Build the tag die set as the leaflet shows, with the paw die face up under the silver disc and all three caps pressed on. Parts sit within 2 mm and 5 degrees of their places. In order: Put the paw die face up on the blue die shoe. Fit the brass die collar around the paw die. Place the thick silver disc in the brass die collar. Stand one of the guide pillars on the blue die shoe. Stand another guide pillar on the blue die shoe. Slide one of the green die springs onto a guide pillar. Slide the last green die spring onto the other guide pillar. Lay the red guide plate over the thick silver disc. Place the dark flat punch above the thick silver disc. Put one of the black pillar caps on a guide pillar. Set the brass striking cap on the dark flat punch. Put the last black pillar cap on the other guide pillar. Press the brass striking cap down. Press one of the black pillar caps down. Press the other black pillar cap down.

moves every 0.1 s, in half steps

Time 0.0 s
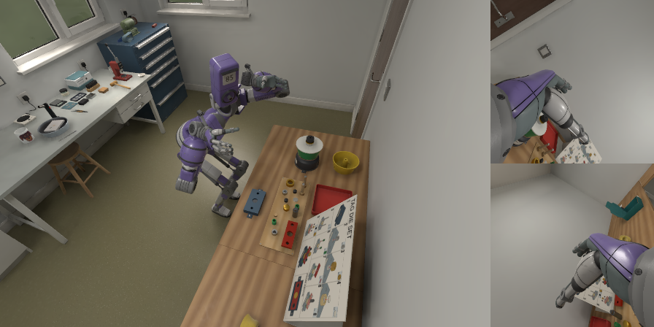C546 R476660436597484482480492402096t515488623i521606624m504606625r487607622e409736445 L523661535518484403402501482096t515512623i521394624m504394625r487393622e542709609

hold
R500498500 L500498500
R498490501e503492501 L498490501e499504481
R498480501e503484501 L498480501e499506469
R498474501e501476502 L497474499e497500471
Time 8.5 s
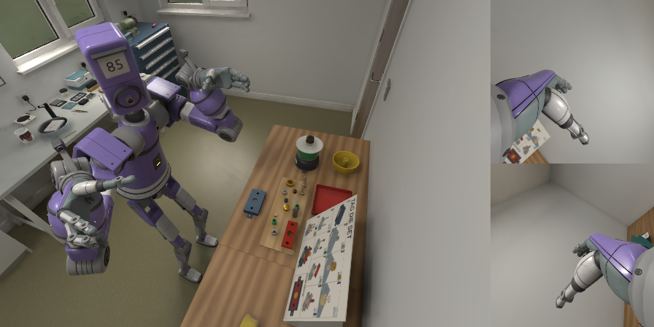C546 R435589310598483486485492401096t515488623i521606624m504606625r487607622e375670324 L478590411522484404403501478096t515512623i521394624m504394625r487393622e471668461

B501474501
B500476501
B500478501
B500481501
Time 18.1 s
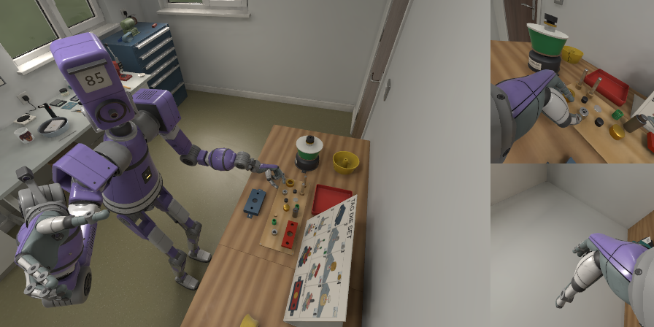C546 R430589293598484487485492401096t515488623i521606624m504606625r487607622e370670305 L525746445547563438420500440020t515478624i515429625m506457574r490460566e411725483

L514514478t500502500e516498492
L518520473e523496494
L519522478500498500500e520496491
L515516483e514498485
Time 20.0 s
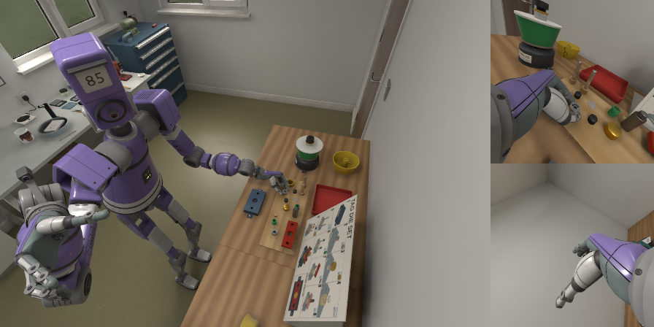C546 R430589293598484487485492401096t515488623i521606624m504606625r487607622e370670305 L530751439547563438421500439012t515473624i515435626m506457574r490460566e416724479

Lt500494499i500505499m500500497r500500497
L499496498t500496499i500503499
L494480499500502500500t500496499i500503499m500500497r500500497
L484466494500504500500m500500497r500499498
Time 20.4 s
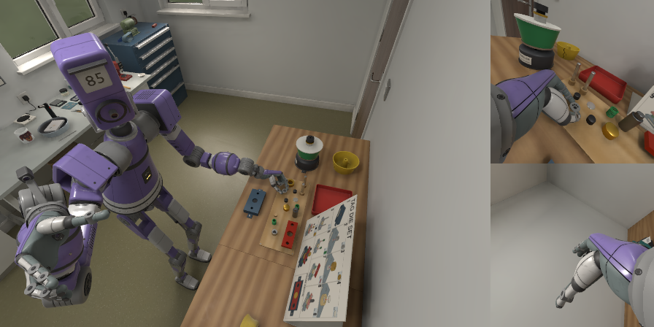C546 R430589293598484487485492401096t515488623i521606624m504606625r487607622e370670305 L529748438547563438420500440010t515472624i515435625m506457571r490460563e416724480

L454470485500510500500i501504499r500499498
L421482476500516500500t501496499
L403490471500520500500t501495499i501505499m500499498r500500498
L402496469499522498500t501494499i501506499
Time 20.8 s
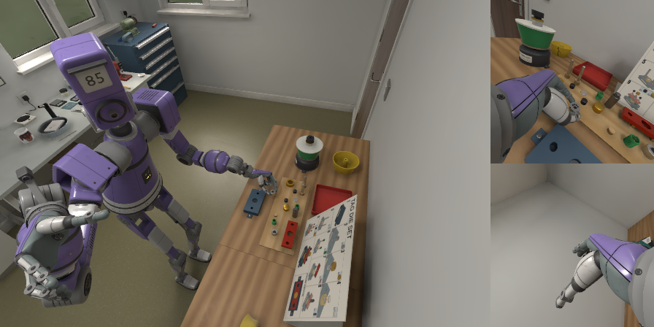C546 R430589293598483487485492401096t515488623i521606624m504606625r487607622e370670305 L512744433539563433414500449011t515471624i516435625m506456568r490459560e406726485

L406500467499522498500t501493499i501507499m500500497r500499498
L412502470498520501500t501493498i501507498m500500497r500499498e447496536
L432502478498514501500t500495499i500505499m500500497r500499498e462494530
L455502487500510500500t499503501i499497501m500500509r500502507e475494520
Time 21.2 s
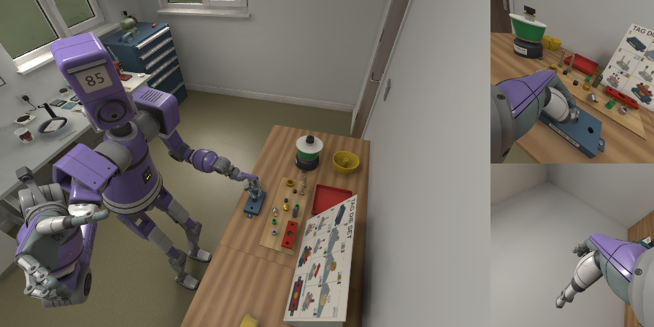C546 R430589293598483487485492401096t515488623i521606624m504606625r487607622e370670305 L494745427531563429408500460000t516463622i517444624m507456565r490458558e394726492

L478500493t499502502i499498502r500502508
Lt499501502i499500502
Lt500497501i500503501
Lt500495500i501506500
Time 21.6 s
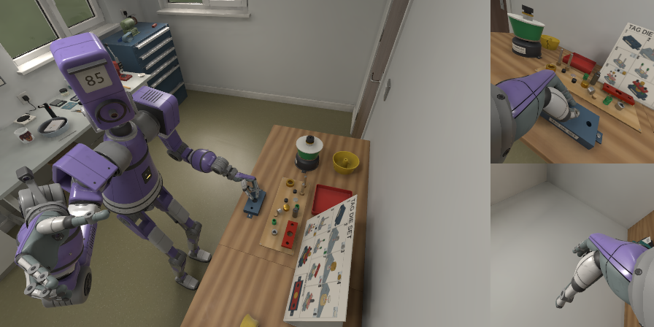C546 R430589293598484487485492401096t515488623i521606624m504606625r487607622e370670305 L493745427530563428408500462000t515464625i516443626m507456574r490460566e392725493

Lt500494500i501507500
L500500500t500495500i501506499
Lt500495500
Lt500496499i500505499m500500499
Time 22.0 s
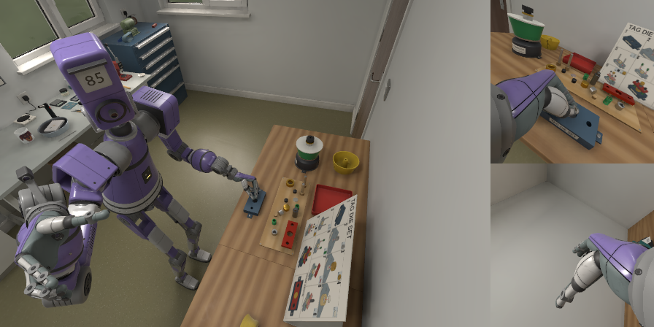C546 R430589293598484487485492401096t515488623i521606624m504606625r487607622e370670305 L493745427530563428408500462000t515460625i517447626m507456574r490460566e392725493

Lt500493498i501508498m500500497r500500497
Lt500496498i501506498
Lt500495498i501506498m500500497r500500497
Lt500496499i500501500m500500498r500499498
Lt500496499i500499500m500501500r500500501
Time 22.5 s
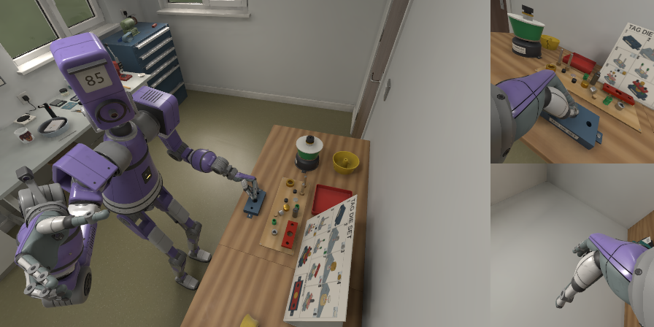C546 R430589293598484487485492401096t515488623i521606624m504606625r487607622e370670305 L493745427530563428408500462000t515461625i517450625m507456571r490459562e392725493

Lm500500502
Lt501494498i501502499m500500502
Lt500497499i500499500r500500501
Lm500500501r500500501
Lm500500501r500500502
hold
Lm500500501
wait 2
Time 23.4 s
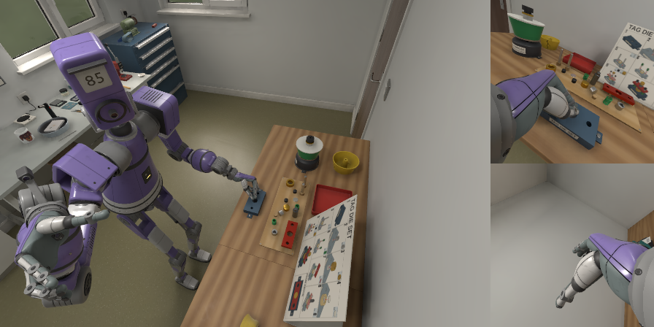C546 R430589293598484487485492401096t515488623i521606624m504606625r487607622e370670305 L493745427530563428408500462000t514461625i517450625m507456574r490460565e392725493

hold
hold
hold
hold
hold
hold
hold
Li500498500
Lt500497499
hold
hold
hold
Lt500496499
hold
hold
hold
Lt500497499
hold
hold
hold
Lt500496499
Lr500500499
hold
hold
Lt500497499
hold
hold
Lt500496499
Li500499500
Lm500500499
hold
Lt500497499i500498500
hold
hold
hold
Lt500496499i500499500
hold
hold
Li500498500
Lt500497499
hold
hold
Lt500496499
hold
hold
hold
Lt500497499
hold
hold
hold
Lt500496499
hold
hold
hold
hold
Lt500497499
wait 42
Li500499500
hold
hold
hold
hold
hold
hold
hold
Li500498500
hold
hold
hold
hold
hold
hold
hold
hold
hold
L505500497506506498500i500498500
L513498491512514497500t500503500i499492502
L520496487517522493500t500513500i498481502m500500501r500500501
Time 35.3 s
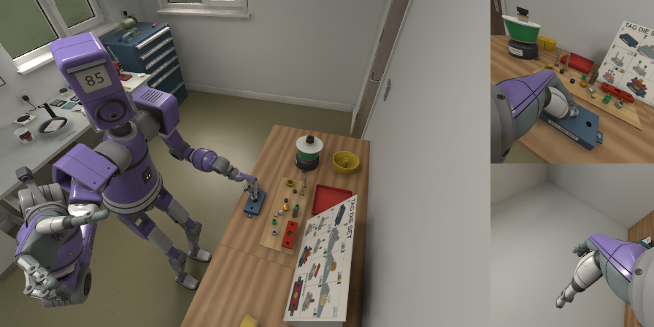C546 R430589293598483487485492401096t515488623i521606624m504606625r487607622e370670305 L494745426527566430406503466000t514462625i518449625m507456573r490460565e396725494

L523496484522526493500t500519499i497475501
L525496483523528492500
L524496482523530492500t500508499i499491498
L523496484524530493500i500498499
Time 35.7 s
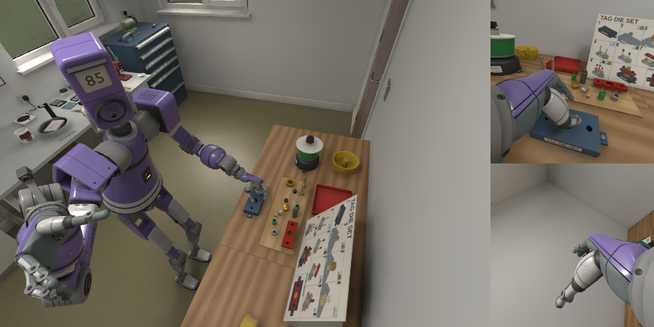C546 R430589293598484486485492401096t515488623i521606624m504606625r487607622e370670305 L499744422518576437402513488024t514480624i515426626m507456574r490460566e410720500

L523496484524528493500
L522496483523528492500t501499501i500501500
L522496483523530492500
L520496484523530492500
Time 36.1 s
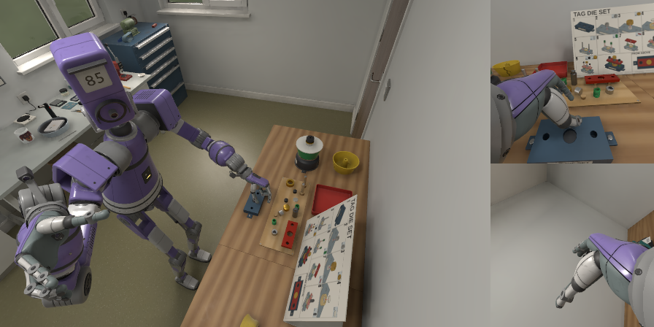C546 R430589293598484486485492401096t515488623i521606624m504606625r487607622e370670305 L503744419510585449403519512023t515480624i515426626m507456574r490460566e424714503

L522496483523530492500
L520496484522528493500t500499500i500501500
L520496484522528493500
L520498484524530493500
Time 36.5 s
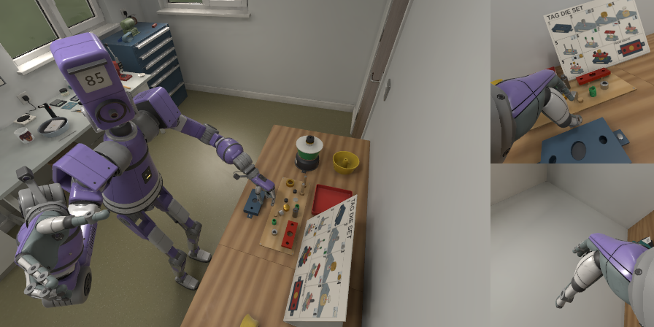C546 R430589293598484486485492401096t515488623i521606624m504606625r487607622e370670305 L508744416506593463409521537022t515479625i515427626m507456574r490460566e436707502

L521496481526530492500
L521496481523528492500
L521496481522528493500
L521498481523530492500
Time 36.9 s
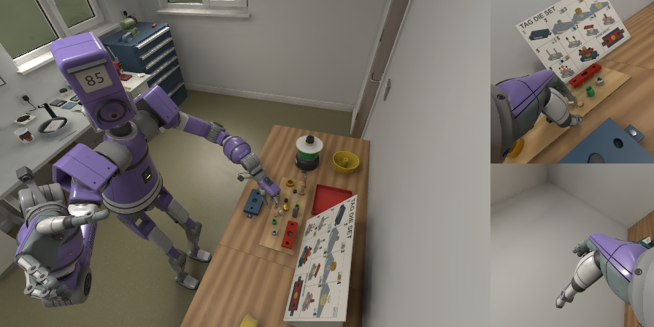C546 R430589293598484486485492401096t515488623i521606624m504606625r487607622e370670305 L512743412505598479421517559022t515479624i515427626m507456574r490460566e446701498

L521498481523530492500
L521498481525530490500
L521496481523528492500
L521496481523528492500
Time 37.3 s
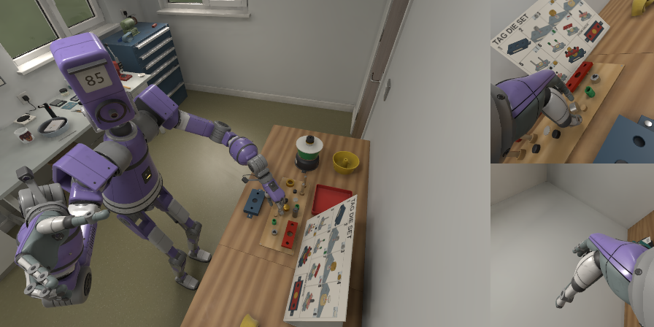C546 R430589293598484486485492401096t515488623i521606624m504606625r487607622e370670305 L517743409509600495437509577022t515479624i515427626m507456574r490460566e454696490

L519498482522526493500
L514500485518520495500
L510498491512514497500
L506498494505508497500
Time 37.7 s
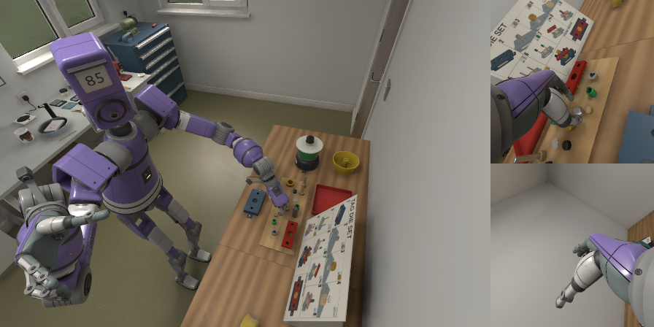C546 R430589293598484486485492401096t515488623i521606624m504606625r487607622e370670305 L521742406513599507451500587022t515479624i515427626m507456574r490460566e458692483

L502500499
L500500500500500500500
hold
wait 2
L505510504500494500500
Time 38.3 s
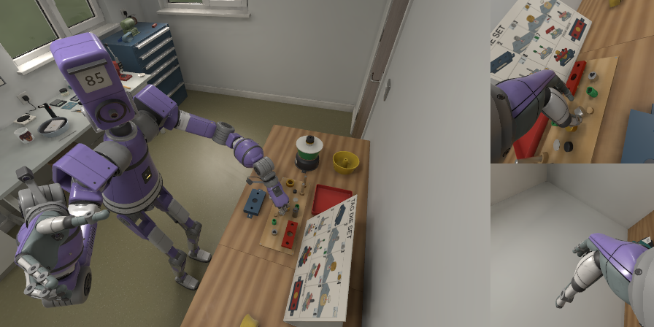C546 R430589293598484487485492401096t515488623i521606624m504606625r487607622e370670305 L521742406514599508452500588022t515479624i515427626m507456574r490460566e458692483

L509520506500488500500
L508528504500490500500
L504532502
L503528501
